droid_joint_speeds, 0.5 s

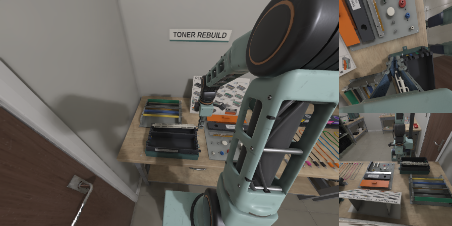R joints 2 17 3 117 -5 47 -86, 444 -10 1032, -1 -5 -100, -100 0 1, 4. Torso joints 421. Base. Camera 1 142 1560, 71 6 -70, 8 -100 0

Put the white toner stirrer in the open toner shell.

[0.01, 0.01, 0.00, 0.07, 0.01, -0.13, -0.01, 1.00, 0.000, 0.000, 0.000, 0.000]
